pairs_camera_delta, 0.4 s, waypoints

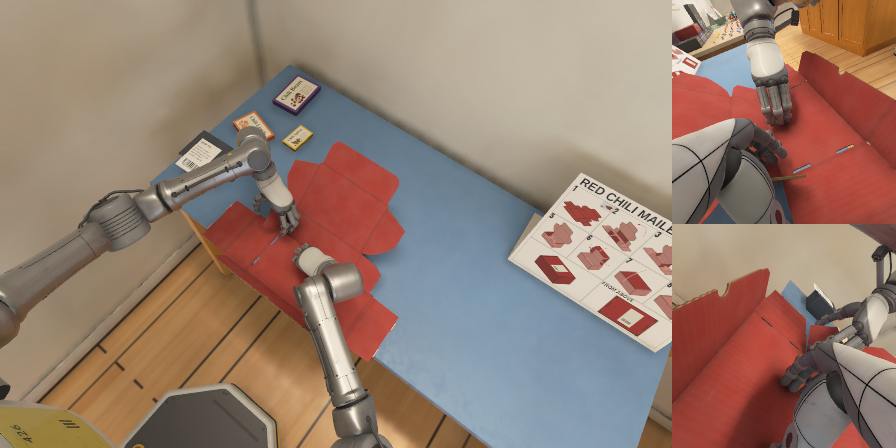R -60 133 1063, 7 33 94, -71 -65 28, 73, tips 11 7 134, 24 96 135, 7 96 135, -11 97 131. L -183 -10 1095, -29 53 79, -81 -58 9, 86, tips 10 0 133, 25 -102 136, 6 -102 135, -11 -102 131. Base. Camera 1828, 3 -45 -89

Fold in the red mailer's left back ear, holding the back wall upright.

R: position x=+1 y=+8 z=+10 rotation rx=-0.2 ry=-0.5 rz=-0.1 thumb thumb_x=-1 thumb_y=+0 thumb_z=+0 index index_x=+2 index_y=+0 index_z=+0 middle middle_x=+0 middle_y=-1 middle_z=+0 ring ring_x=+0 ring_y=+0 ring_z=+0 | L: position x=+0 y=+0 z=+0 rotation rx=-0.1 ry=+0.0 rz=+0.0 grip=-3 thumb thumb_x=+1 thumb_y=-6 thumb_z=+0 index index_x=+0 index_y=+6 index_z=+0 middle middle_x=+0 middle_y=+1 middle_z=+0 | base forward=+0 left=+0 turn_left=+0.0
